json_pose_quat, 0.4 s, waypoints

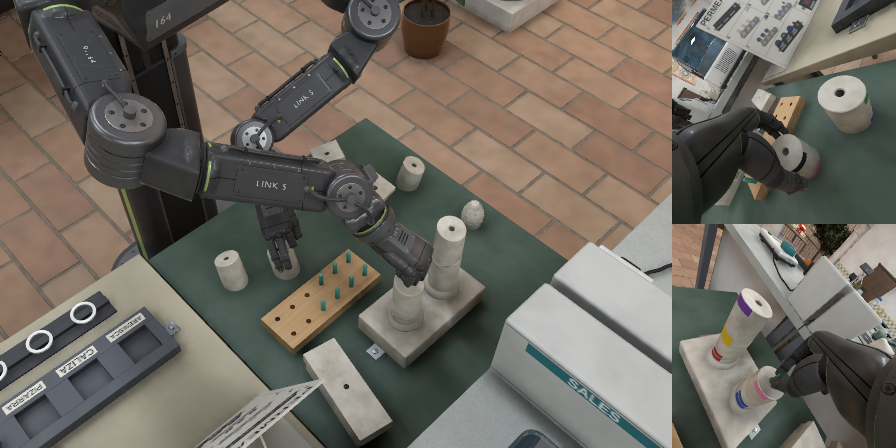R 658 -77 157, 3 4 -100, 94 33 4, 0, tips 13 32 105, 14 47 106, 6 37 53, -8 36 47, -18 35 43. L 414 -118 51, 18 6 -98, -81 57 -11, 60, tips 13 -3 105, 20 -76 106, 6 -76 106, -8 -34 56, -18 -33 50. Base. Camera 998 -637 1067, -42 48 -77, 76 66 0
{"right": {"position": [0.658, -0.077, 0.157], "rotation": [0.002, 0.579, 0.815, 0.023], "gripper": 0.000, "thumb": [0.013, 0.032, 0.105], "index": [0.014, 0.047, 0.106], "middle": [0.006, 0.037, 0.053], "ring": [-0.008, 0.036, 0.047], "little": [-0.018, 0.035, 0.043]}, "left": {"position": [0.414, -0.118, 0.051], "rotation": [0.097, -0.461, 0.882, -0.014], "gripper": 0.060, "thumb": [0.013, -0.003, 0.105], "index": [0.020, -0.076, 0.106], "middle": [0.006, -0.076, 0.106], "ring": [-0.008, -0.034, 0.056], "little": [-0.018, -0.033, 0.050]}, "base": [0.000, 0.000, 0.000]}

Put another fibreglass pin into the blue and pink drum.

{"right": {"position": [0.659, -0.077, 0.155], "rotation": [0.004, 0.581, 0.814, 0.020], "thumb": [0.015, 0.042, 0.102], "index": [0.015, 0.036, 0.102], "middle": [0.005, 0.037, 0.053]}, "left": {"position": [0.415, -0.118, 0.043], "thumb": [0.012, -0.003, 0.105], "index": [0.020, -0.075, 0.106], "middle": [0.005, -0.075, 0.106], "ring": [-0.008, -0.034, 0.055], "little": [-0.018, -0.033, 0.049]}}
